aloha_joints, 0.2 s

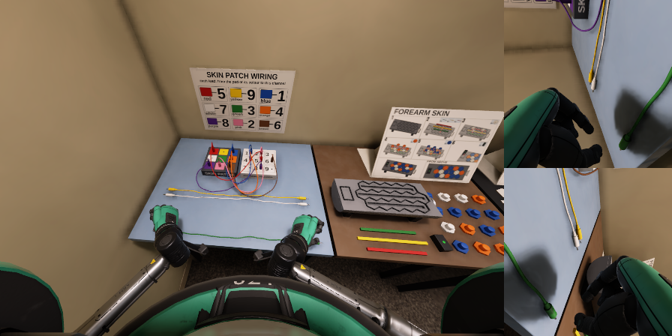R joints -4 32 -58 120 -47 -106 43, 274 -205 61, 0 -73 -68, 99 -8 8, 7, tips 15 31 124, 15 63 125, 6 44 75, -10 40 66, -21 39 59. L joints -25 33 -25 122 -46 -77 29, 313 321 57, 6 77 -64, -100 4 -5, 7, tips 16 -31 124, 15 -63 126, 7 -44 74, -10 -40 66, -22 -39 59. Torso joints 365. Base. Head 0 49. Camera 89 1 619, 64 0 -77, 0 -100 0
[-0.429, 0.582, -0.432, 2.138, -0.810, -1.343, 0.505, 0.08, 0.016, -0.031, 0.124, 0.015, -0.063, 0.126, 0.007, -0.044, 0.074, -0.010, -0.040, 0.066, -0.022, -0.039, 0.059, -0.062, 0.550, -1.004, 2.087, -0.819, -1.848, 0.751, 0.07, 0.015, 0.031, 0.124, 0.015, 0.063, 0.125, 0.006, 0.044, 0.075, -0.010, 0.040, 0.066, -0.021, 0.039, 0.059, 0.365, 0.000, 0.000, 0.000, 0.002, 0.849]

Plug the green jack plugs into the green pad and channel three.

[-0.452, 0.583, -0.442, 2.101, -0.840, -1.319, 0.555, 0.07, 0.016, -0.031, 0.124, 0.015, -0.063, 0.126, 0.006, -0.043, 0.073, -0.010, -0.040, 0.065, -0.022, -0.039, 0.059, -0.117, 0.495, -0.961, 2.017, -0.873, -1.824, 0.709, 0.08, 0.015, 0.030, 0.124, 0.015, 0.063, 0.125, 0.006, 0.044, 0.075, -0.010, 0.040, 0.066, -0.021, 0.039, 0.059, 0.364, 0.000, 0.000, 0.000, 0.001, 0.848]
